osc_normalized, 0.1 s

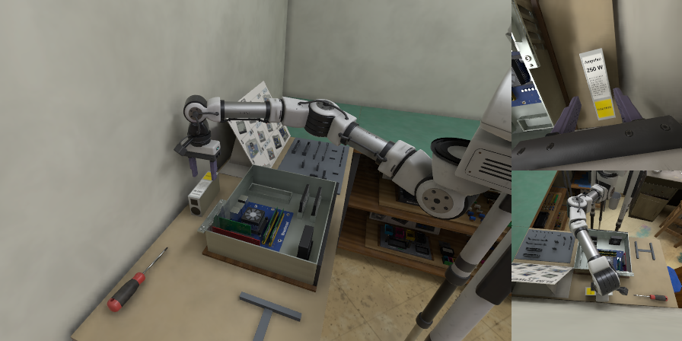R 848 247 113, 0 1 -100, 90 43 0, 58. Base. Camera 228 666 623, 56 -61 -56, -73 -68 0

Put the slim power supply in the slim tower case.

[0.006, 0.001, -0.012, 0.000, 0.000, 0.000, -0.05, 0.000, 0.000, 0.000]
